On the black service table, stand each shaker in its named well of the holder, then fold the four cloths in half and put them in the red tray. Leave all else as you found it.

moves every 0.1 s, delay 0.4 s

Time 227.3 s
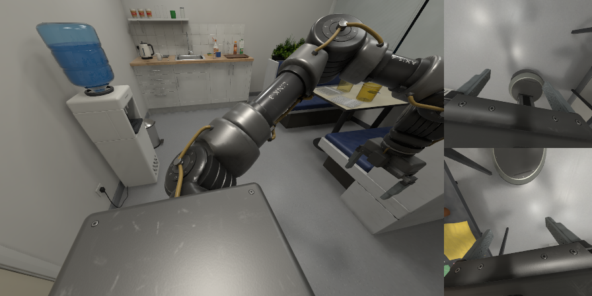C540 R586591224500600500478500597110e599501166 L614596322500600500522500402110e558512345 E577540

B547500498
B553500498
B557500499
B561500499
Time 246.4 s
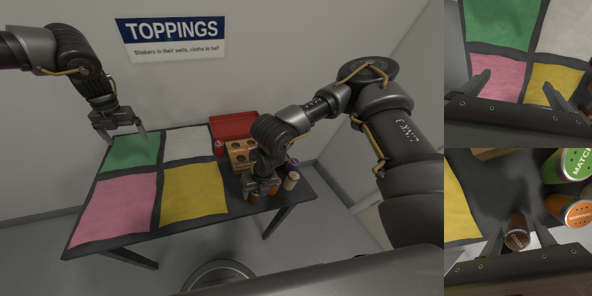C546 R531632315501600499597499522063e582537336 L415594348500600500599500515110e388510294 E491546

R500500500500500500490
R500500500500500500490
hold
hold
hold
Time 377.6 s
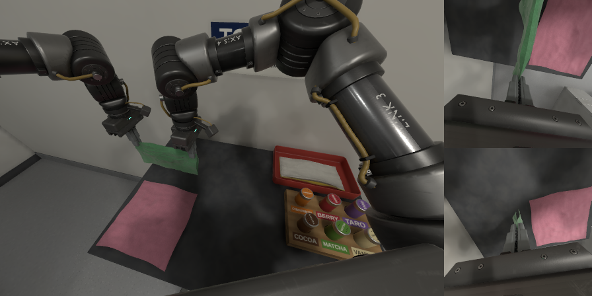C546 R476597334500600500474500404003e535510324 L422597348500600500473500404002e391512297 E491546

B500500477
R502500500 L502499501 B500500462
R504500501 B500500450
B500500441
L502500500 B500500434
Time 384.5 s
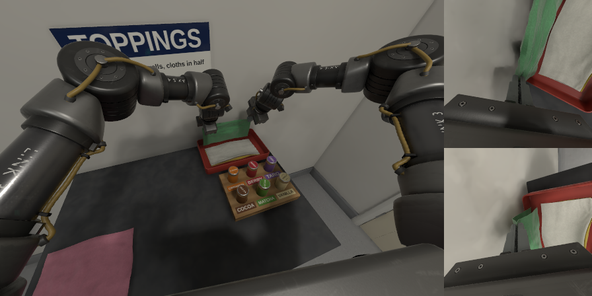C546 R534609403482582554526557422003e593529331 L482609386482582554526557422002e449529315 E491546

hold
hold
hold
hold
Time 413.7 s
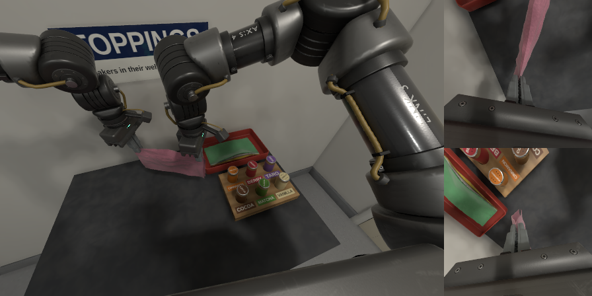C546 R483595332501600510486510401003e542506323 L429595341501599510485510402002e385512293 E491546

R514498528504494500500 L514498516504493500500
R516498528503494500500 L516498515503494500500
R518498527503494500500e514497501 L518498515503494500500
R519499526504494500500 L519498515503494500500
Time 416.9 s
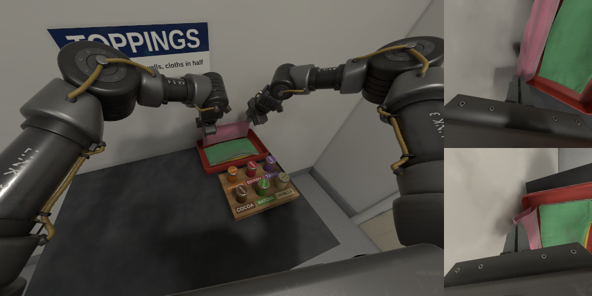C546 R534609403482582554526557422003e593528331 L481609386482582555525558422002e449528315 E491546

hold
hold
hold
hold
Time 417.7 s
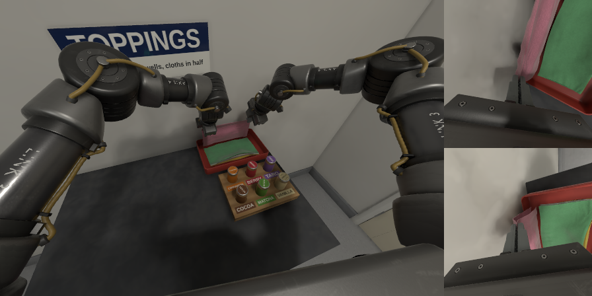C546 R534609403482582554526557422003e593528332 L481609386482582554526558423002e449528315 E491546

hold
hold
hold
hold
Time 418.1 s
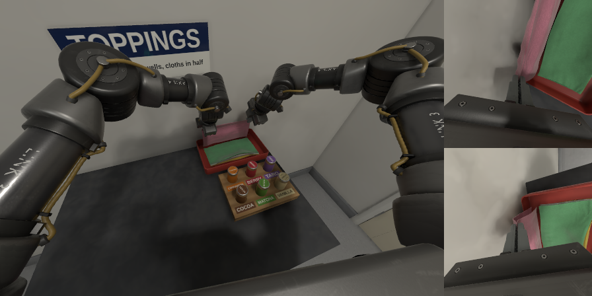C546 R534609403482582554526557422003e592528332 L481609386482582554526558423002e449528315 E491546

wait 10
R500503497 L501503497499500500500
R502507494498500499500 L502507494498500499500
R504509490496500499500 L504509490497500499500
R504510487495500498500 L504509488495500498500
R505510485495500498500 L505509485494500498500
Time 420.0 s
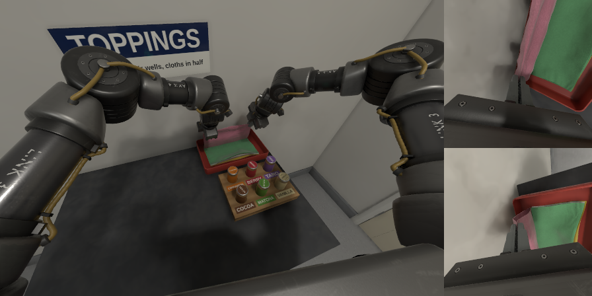C546 R535614398484586549527551419003e593529331 L483613380484586548528551419002e448530315 E491546

R504512487493500497500 L504511487494500498500
R504512487494500498500 L504512487494500498500
R504512487494500498500 L504513487493500498500
R505513487493500498500 L504514487493500498500
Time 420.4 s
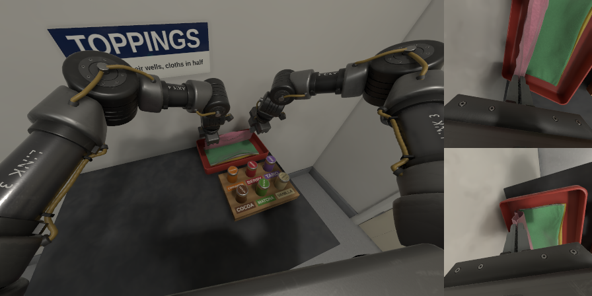C546 R538618391486591540529542414003e593530332 L485618374486591540529542414002e448532316 E491546

R505514488493500498500e495502502 L504513488494500498500
R504514489494500498500 L504513488494500498500
R503513489494500498500 L504514488494500498500
R504513489494500498500 L504513489494500498500
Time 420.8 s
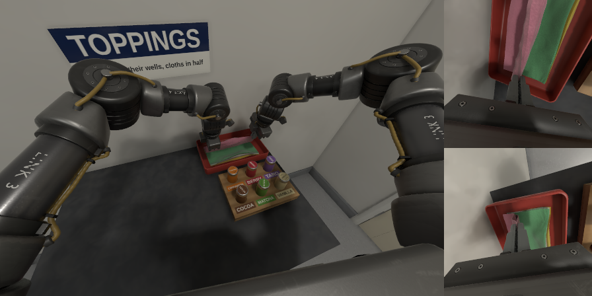C546 R540624385490595530530532410003e593532332 L487624368490595530530532410002e447535317 E491546

R504514489494500498500 L504513489494500498500
R503513490495500498500 L503513490494500498500
R503511491495500498500 L502511492495500498500
R502508493496500498500 L502508494496500498500
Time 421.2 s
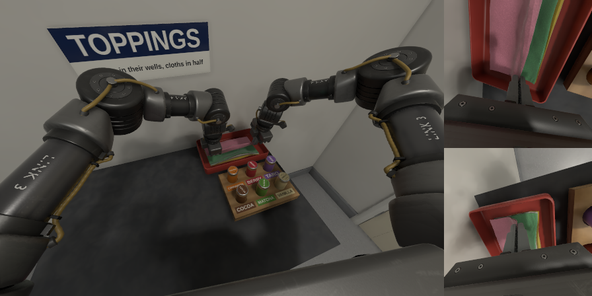C546 R541629381492597523531524408003e591533333 L489629363492597523531524408002e447539318 E491546

R501506496497500499500 L501506495
L500503497499500500500
R500500499
hold
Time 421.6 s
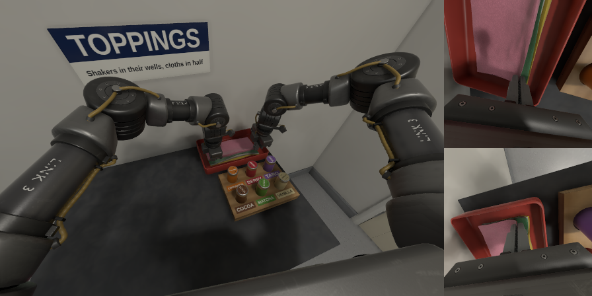C546 R543635377495599515531516406003e590536334 L490634360495599515531516406002e447543318 E491546

hold
R500500500500500500526 L500500500500500500526
hold
hold
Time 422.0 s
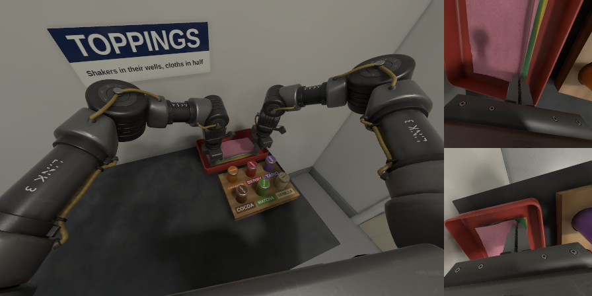C546 R543635377495599515531515406003e589536334 L490635359495599515531515406002e447543318 E491546

hold
hold
hold
hold
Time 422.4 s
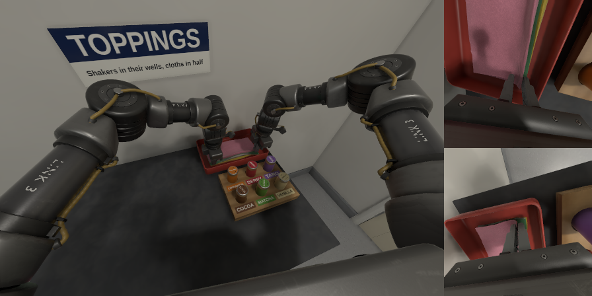C546 R543635377495599515531515406025e589536334 L490635359495599515531515406028e447543318 E491546

hold
R500491500 L500491500e500491499
R500481500499500499503 L499481499499500499503e499485499
R500471499498500499500 L499471499498499499500e498481498
R501467499497499499510 L498467498497499499510e497477496
R502465499497499499500 L496465498497500499500e496474495
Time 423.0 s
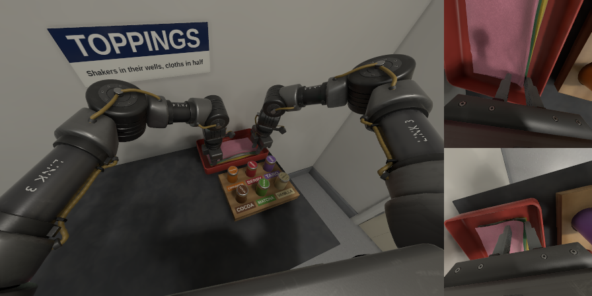C546 R543635377495599514531515406029e589536334 L490635359495599514531515406028e447542318 E491546

R503465500497500499515 L495465496497500499515e494469493
R505465499497500499500 L491465494497500499500
R507467498497500499517 L488467491497500499517
R510471497497500499500 L484472488497500499500e482473492
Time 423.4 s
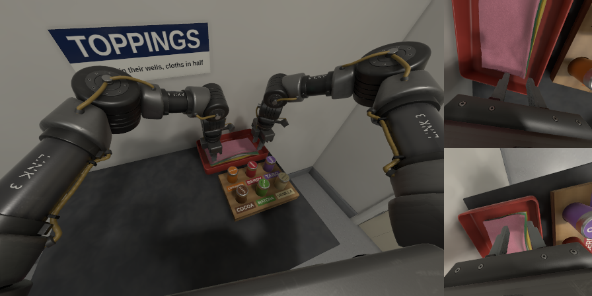C546 R543622377496599511532512406039e589527332 L490622359496599511532512406038e445533317 E491546

R512475496497500499516 L480476485497500499516e478472490
R515479494497500499500 L478479481497500499500
R516481493498500499514 L477481479497499499514
R516483493498500499500 L476482479e471482490
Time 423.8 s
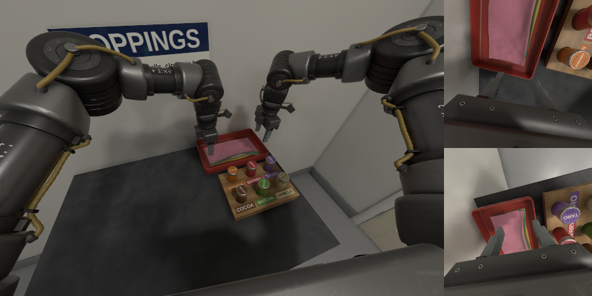C546 R546608376497600507532508406069e590519329 L486608356498600507532508406069e439520313 E491546

R516485492498500499510 L476484479498500500510e475478487
R516486492498500499500 L478486480497501500500e477481487
R514488493498500499504 L481488482497500499504e478488489
R510491495 L486491486
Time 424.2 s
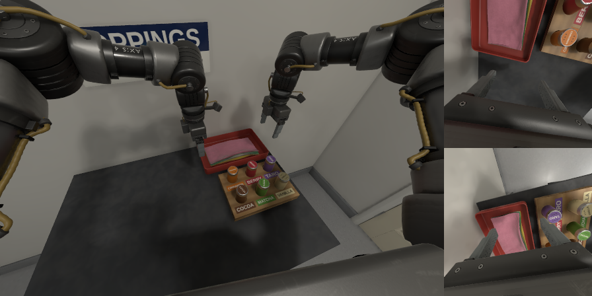C546 R552599374499600504533504406097e593513326 L476599347499600504533504406096e427511309 E491546

R507494497499500499500 L490495491
L495497496
hold
L500500500
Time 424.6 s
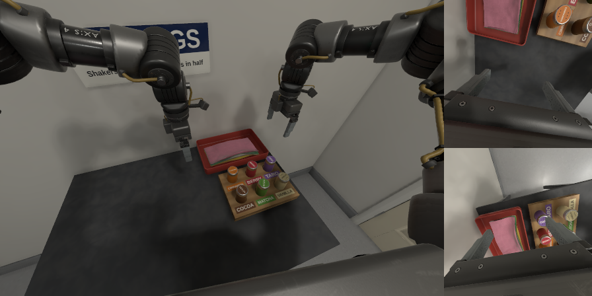C546 R558593371500600501533501405110e597510323 L467593339500600501533501406110e417505304 E491546

hold
R500500499
hold
hold
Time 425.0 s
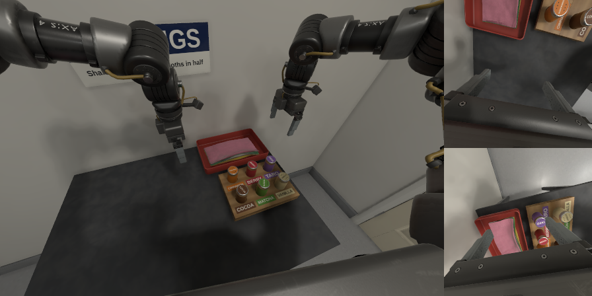C546 R560592370500600500533500405110e597510322 L465592338500600501533500406110e416505303 E491546

hold
hold
hold
hold
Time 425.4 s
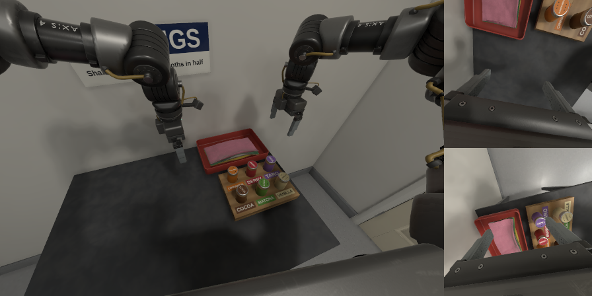C546 R560592370500600500533500405110e597510322 L465592338500600500533500406110e416505303 E491546

hold
hold
hold
hold
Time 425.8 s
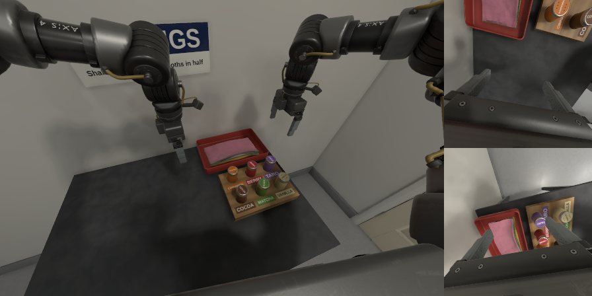C546 R560592370500600500533500405110e597510322 L465592338500600500533500406110e416505303 E491546

hold
hold
hold
hold
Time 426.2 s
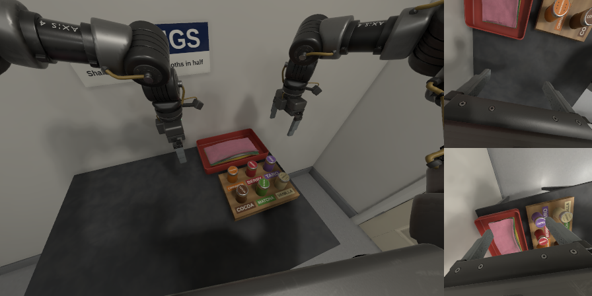C546 R560592370500600500533500405110e597510322 L465592338500600500533500406110e416505303 E491546

done
